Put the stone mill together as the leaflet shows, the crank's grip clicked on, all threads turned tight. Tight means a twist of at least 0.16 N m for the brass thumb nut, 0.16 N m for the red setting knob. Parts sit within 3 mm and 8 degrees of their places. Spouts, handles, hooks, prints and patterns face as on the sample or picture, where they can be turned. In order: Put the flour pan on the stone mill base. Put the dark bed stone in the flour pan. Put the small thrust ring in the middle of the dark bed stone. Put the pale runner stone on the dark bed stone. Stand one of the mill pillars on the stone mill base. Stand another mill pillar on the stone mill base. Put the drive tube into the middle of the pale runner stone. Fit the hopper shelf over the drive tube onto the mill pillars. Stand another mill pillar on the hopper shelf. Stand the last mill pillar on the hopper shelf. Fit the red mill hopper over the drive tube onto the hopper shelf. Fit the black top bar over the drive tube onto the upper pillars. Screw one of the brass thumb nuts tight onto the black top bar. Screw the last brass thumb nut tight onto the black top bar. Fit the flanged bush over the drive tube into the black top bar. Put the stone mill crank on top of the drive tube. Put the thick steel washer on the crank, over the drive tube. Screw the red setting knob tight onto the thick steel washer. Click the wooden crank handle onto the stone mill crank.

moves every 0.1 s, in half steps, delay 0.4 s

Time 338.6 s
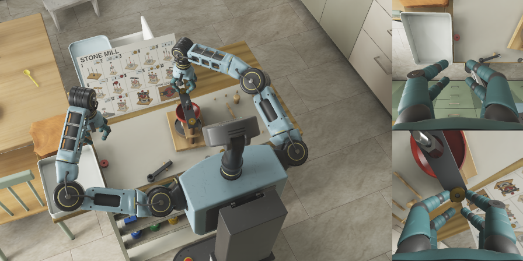C556 R487865546500600500401500513023t518480631i519520632m481513629r481489629e551806504 L411837468501600500593499538031t519523631i519476631m481476631r481524631e404817401

R487498481499354502500i500501500r500491502
R492500479500354500500i500499500m500505501r500494501
R496500478502354501500m500503501
R501500475502354501500
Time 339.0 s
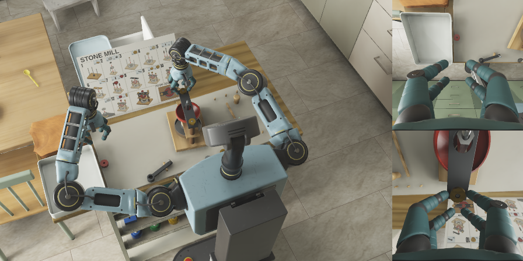C556 R484865545500600500416500446033t518476631i519525631m481517629r481484629e549809504 L411837468501600500593499538031t519523631i519476631m481476631r481524631e404817401

R506498475500354500500
R509498476500354500500m500501500
R515498479500354500500r500499501e520498508
R518500480500354500500e524498509
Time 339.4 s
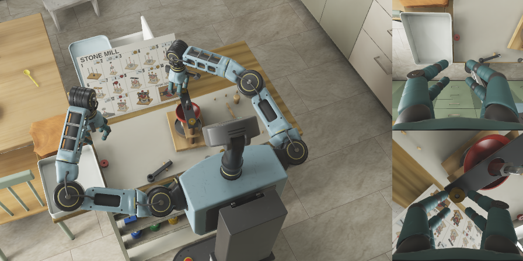C556 R482865542500600500487500401033t518476631i519525631m481523631r481477631e550810504 L411837468501600500593499538031t519523631i519476631m481476631r481524631e404817401

R522498484500354500500e526500512
R524498489500354500500e525504514
R526500495500354500500e525508514
R527500500500354500500
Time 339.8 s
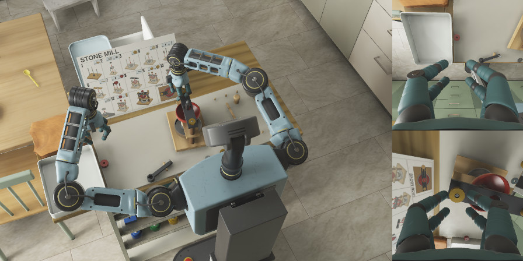C556 R483865538500600500567500426032t518476631i519525631m481524631r481476631e554809506 L411838468501600500593499538031t519523631i519476631m481476631r481524631e404817401

R526500504500354500500
R524498509500352500500
R521500513500352500500
R518500518500354500500
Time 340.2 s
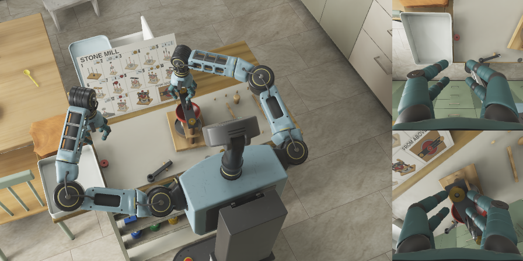C556 R486865537500600501600500493032t518476631i519525631m481524631r481475631e558809508 L411837468501600500593499538031t519523631i519476631m481476631r481524631e404817401

R513500519501354498500
R508498521501354498500
R502498521500354500500
R498500520500358500500t500505500i500495500m500495500r500506500
